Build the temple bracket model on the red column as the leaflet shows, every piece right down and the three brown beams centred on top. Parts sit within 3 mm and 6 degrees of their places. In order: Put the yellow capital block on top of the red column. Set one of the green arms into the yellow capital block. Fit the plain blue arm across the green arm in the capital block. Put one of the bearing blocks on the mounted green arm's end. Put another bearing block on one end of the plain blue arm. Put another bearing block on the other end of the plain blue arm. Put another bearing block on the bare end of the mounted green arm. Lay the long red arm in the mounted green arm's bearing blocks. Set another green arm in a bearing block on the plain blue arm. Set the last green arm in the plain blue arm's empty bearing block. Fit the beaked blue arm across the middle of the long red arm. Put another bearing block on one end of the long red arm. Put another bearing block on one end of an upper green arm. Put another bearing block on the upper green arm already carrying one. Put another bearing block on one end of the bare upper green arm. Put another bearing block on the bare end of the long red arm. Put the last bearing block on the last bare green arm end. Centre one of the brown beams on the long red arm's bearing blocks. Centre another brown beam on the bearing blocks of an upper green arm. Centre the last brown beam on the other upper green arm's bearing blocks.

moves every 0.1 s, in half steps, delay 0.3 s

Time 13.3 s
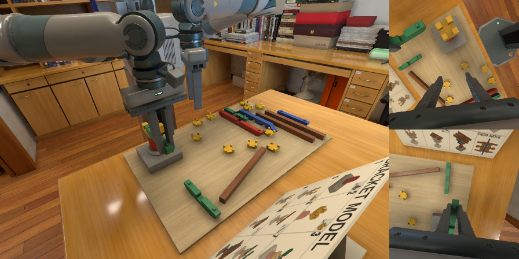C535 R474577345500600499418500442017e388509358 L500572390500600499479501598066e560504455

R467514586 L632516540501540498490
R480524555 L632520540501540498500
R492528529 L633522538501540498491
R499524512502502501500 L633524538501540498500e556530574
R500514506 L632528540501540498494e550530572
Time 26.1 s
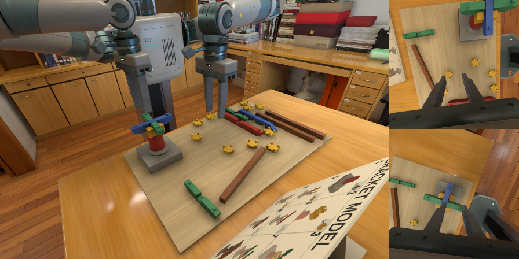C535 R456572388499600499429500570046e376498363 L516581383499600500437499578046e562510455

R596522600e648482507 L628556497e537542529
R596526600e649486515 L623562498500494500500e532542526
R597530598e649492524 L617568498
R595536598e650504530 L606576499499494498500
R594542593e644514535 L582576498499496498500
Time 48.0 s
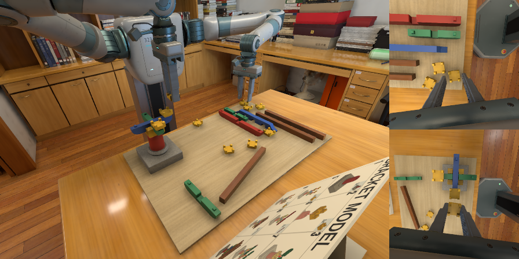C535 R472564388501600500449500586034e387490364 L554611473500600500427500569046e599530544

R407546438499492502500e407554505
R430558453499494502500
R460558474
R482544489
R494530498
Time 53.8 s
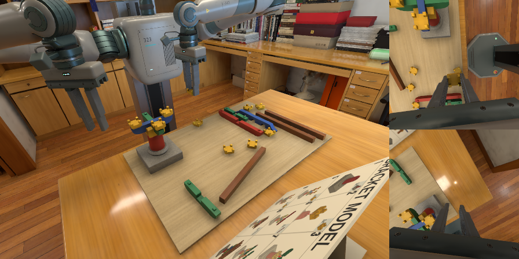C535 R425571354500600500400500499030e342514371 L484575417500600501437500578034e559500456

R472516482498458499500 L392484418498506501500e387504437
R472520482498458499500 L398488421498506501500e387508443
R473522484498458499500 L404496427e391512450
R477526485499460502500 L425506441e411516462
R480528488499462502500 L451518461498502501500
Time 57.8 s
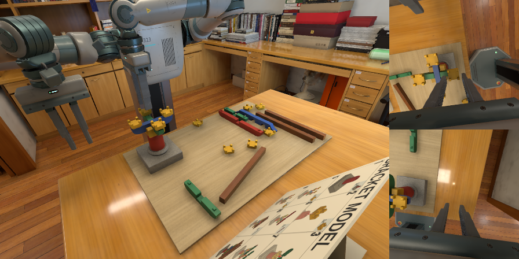C535 R422573350500600500419500441030e341516372 L455568394500600499447501585044e528499438

R612480565 L577466566501544498500
R614488568 L578468568501546498500
R614492568e611462473 L580470569501546498500
R616496568e619466478 L582472569502546501494
R616500568e621466484 L582476569502544501500
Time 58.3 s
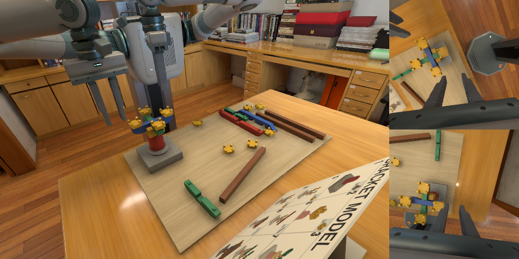C535 R446567364500600500419500441030e362506364 L472559407500600499476501597044e546496448

R616504568e624474487 L582478569502544499500
R614508568e624476494 L580478569501544498500
R614510568 L580478569501544498492
R612512565 L582480571500544500500
R614516566 L584482572502546499500
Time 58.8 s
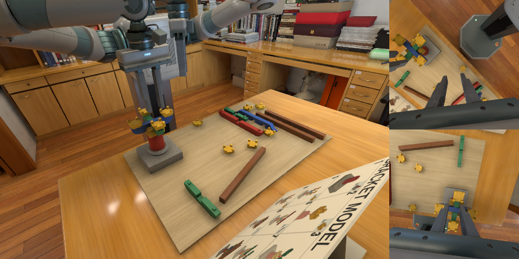C535 R469567377499600500419499441030e389498361 L488554421500600500507500600038e564498462

R612520565e629500516 L582484571501546498500e566506583
R612524567e629500522 L582486569501544498500e562492597
R610526567e627506528 L582486569501544498500e561500599
R611530565e626514532 L582488571502544501500e556504603
R609536562e623522535 L580490569502546501500e553506606
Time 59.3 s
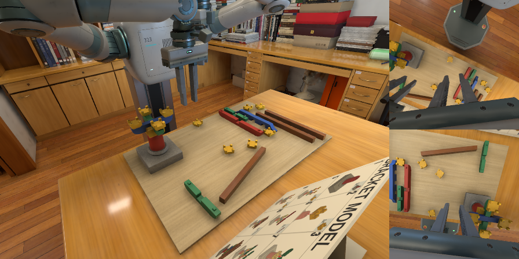C535 R497572393499600500419499441030e418496364 L508550437500600499544501590030e579500480

R607540562e620526540 L580494569501544498500e549514605
R605546561e615532543 L578498568501542498500e543520604
R602552558 L575504565501538498500e536516606
R598562557 L559510550501528498500e527514587
R591570553 L540514536501520498500e519518559
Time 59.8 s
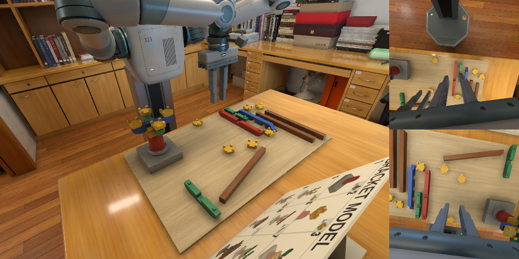C535 R519579406499600500419499441030e445500373 L524549451500600499569501572030e590502503

R581584546 L518510518
R566592538
R545590525
R523576513
R507554504 L498498501500500500500
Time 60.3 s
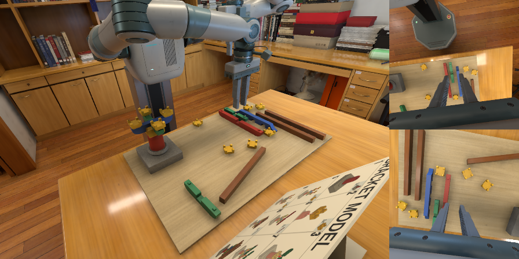C535 R539595418499600500419499441030e466511383 L535551460500600499581500559030e594504516

R499532502
R498514499
hold
hold
hold
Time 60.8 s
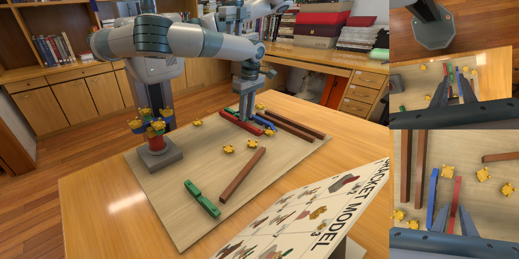C535 R544608420500600500419500441030e470519385 L535551460500600500581500559030e594504516

hold
hold
R496498499 L494498498
R494498498
L494498498
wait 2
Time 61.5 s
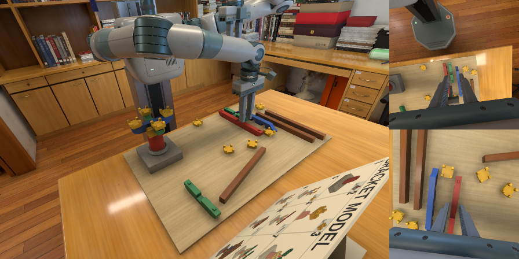C535 R544609420500600500419500441030e469519385 L535551460500600500581500559030e594504516

hold
R498512501
R497526503
R497538503
R498538501
R498528501
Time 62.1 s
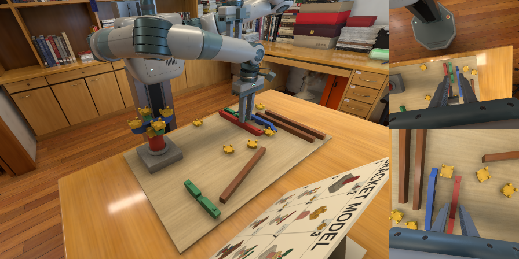C535 R544611420500600500419500441030e470521385 L534551460500600500581500559030e594504516

R498516501
L496498501
hold
R498498499500500500479
hold
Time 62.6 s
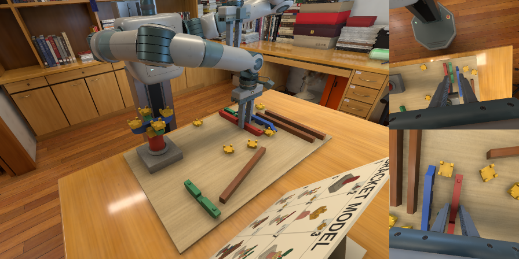C535 R544617420500600500419500441030e470524385 L535551460500600500581500559030e594504516

R498498501
hold
R498494501
R498482501
R494462498
R484434491e482456491 L496494499
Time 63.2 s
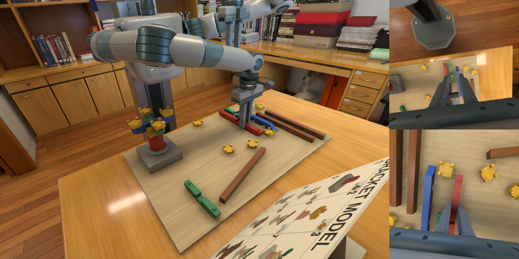C535 R544617420500600500419500441018e470524385 L534551460500600500581500559030e594504516

R469410485 L497492497
R450398471 L496506493
R433400464 L497528489
R421408455 L497556482
R412416450501502502500 L498574477
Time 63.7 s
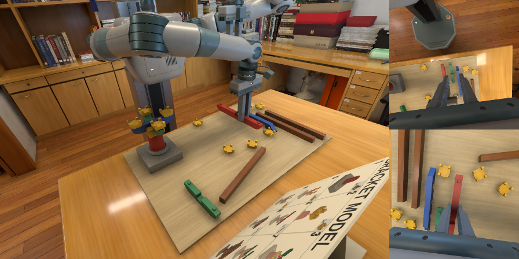C535 R538600417501600500419500441018e465514382 L534551459500600500581500559030e594504515

R405424446 L497586474
R399430444e399456459 L497592474500500500500e508554479
R398438442e394460462 L496596476
R396440441 L498596479
R394446441 L497598481
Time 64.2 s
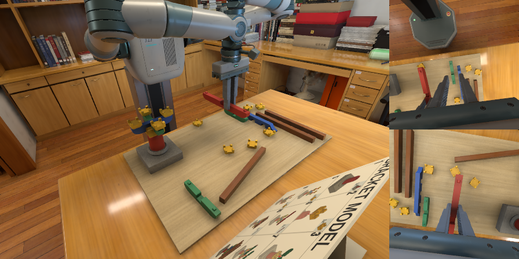C535 R521585407500600500419500441018e445503371 L534567454500600500581500559030e595514511

R393450438 L497598481
R393454438499502502500e382486475 L497598482
R391456438e381488481 L498596485
R389460437e380494485 L499590489
R389464437e379502488 L498582493
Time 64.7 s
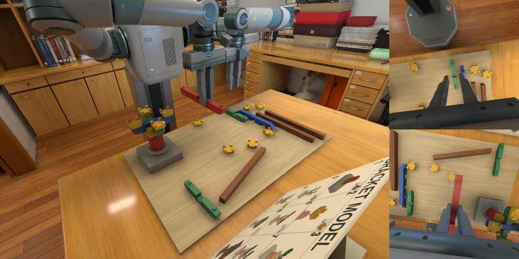C535 R496572392501600500419500442018e419497364 L534591449500600500581500559030e596527507

R389468437e379508493 L497564495
R391474438e384512498 L498548499
R398484442e394518501 L500530500
R414494451e412520502 L499518502
R441510467 L499508502
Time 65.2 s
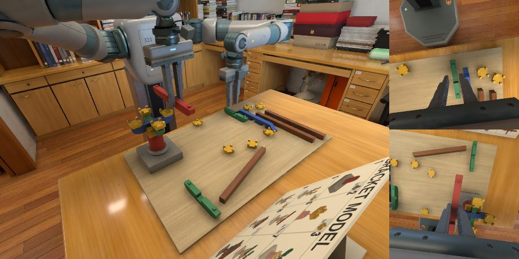C535 R475566379500600500418500442018e391497362 L534606448500600500581500559030e596538505

R468520482
R487522496
R496516501
hold
R499502502
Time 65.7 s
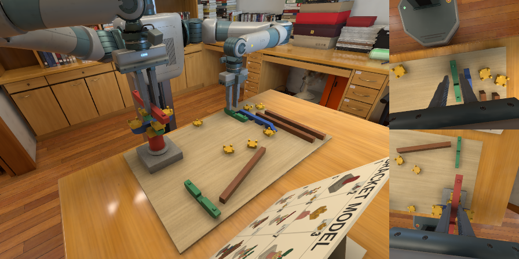C535 R463568371500600500419500442018e378501362 L534609448500600500581500559030e596540506

hold
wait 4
L501498502
R501498504
hold
hold
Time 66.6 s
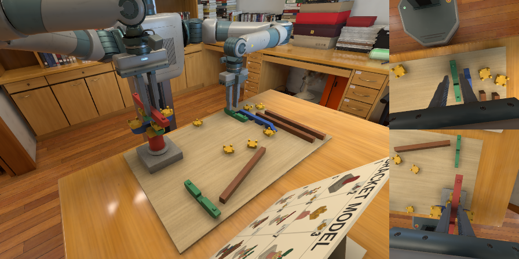C535 R463569371500600500418500442018e378501361 L534609448500600500581500559030e596539506

hold
hold
R500500500500502500500 L499514502
R500502500 L501528504
R499508502 L501538504
R499510502500502500500 L501538502
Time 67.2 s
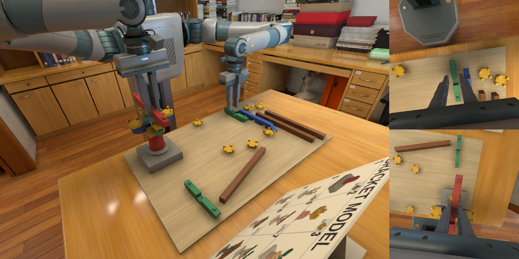C535 R463569372500600500418500442018e379501361 L535609448500600500581500559030e596540506

R499514502 L499528502
R498514501500500500500 L498516501
R497510503 L498506501
hold
R499500502
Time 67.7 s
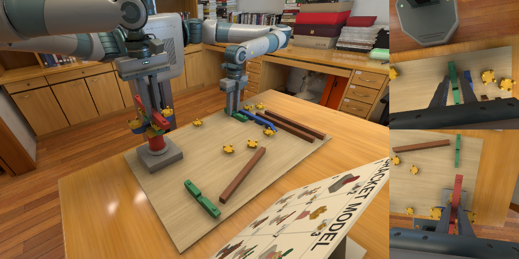C535 R463572371500600500418500443018e379503361 L535617448500600500581500559030e596544507

hold
hold
R499498502500498500511 L499498502500500500479
hold
hold
hold
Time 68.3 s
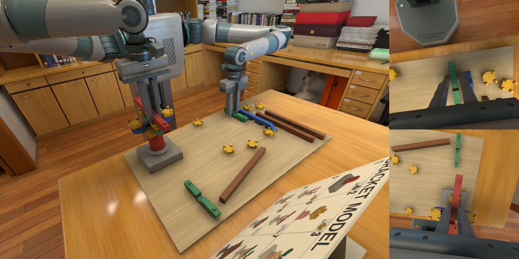C535 R463573371500600500418500443029e379503361 L535617448500600500581500559017e596545507

R499492502 L499490502
R499478502 L498472501
R502462499 L490446493
R507448490e509474507 L476420483
R522446473 L457404467
R539454449e523484500 L440402454e471434413
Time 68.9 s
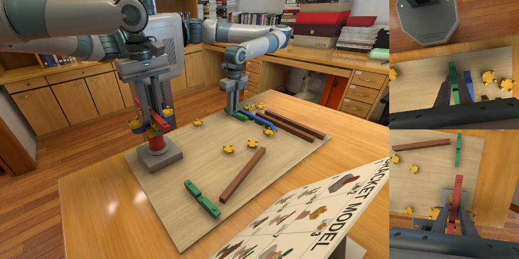C535 R463570371500600500418500442029e379502361 L534613448500600500581500559017e596542506

R555472430500498500500e555494495 L425408441
R565490419e567502492 L419416435
R568508415498496499506e574510490 L411422431500502500500
R568520415e574518490 L410428429
R565532417498498499500e580526489 L408432428
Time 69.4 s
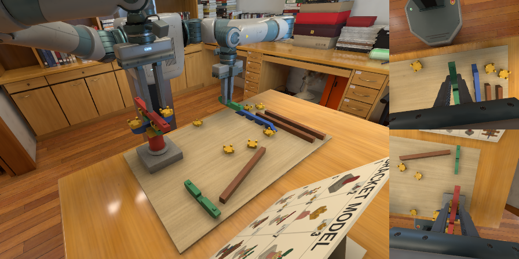C535 R472562360500600501419500442029e387499361 L522593437500600500581500559017e589529487

R563542418498498499500e579530491 L406436428
R562554422 L404440427
R558564427496498499500 L403444425
R554572434496496499496 L403446423
R548582441 L401452422
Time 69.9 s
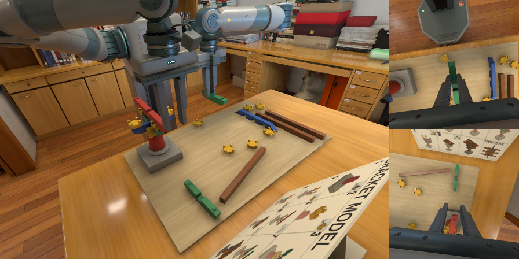C535 R485568343499600501420500440035e404504359 L504580422501600501581499558017e573517464

R541590449 L401456422
R535598458498498499500 L400460422498502501500e394472433
R525602470 L405466425e398476442
R518604480 L411476431e404484450
R509592490496498499500 L432492447
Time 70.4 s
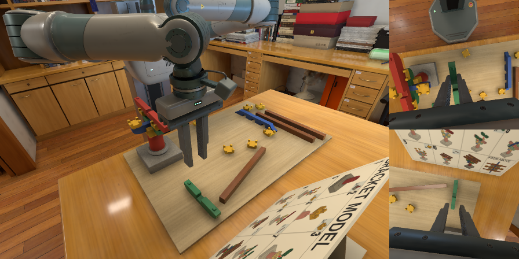C535 R497587328499600501421500439031e418515359 L480568402501600501582499558017e551510446

R505574497 L457510467
R504550501 L480520484
R503530505 L495520496
R501514502 L499514502
hold
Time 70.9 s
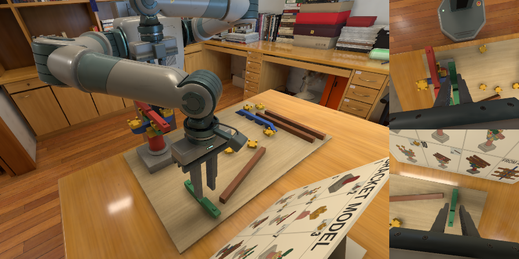C535 R499607325500600500422500438031e422526358 L466567391500600500582499557017e536509438

L499500502
hold
R501498504
hold
hold
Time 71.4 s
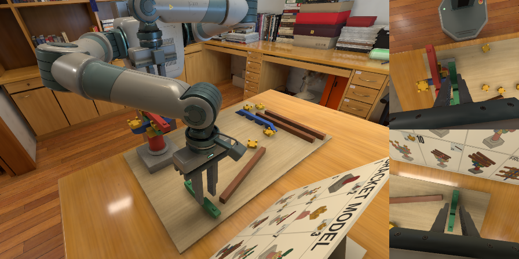C535 R500609325500600500422500438031e422527358 L466569391500600500582500557017e536510438

hold
L503498505
hold
hold
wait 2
R499512502 L499500502
